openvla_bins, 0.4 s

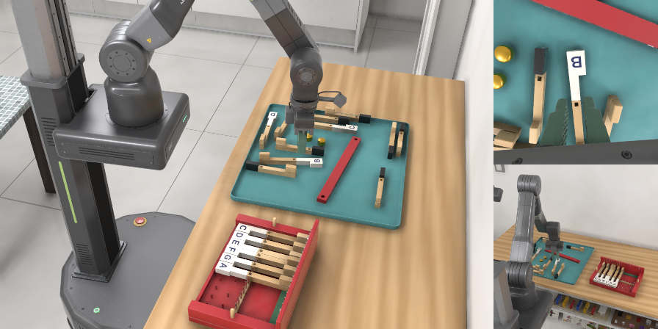R 141 -49 1487, 1 78 63, -3 63 -78, 17. Base. Camera 965, -1 -78 -63

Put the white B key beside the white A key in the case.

128 143 140 128 128 128 47 128 128 128
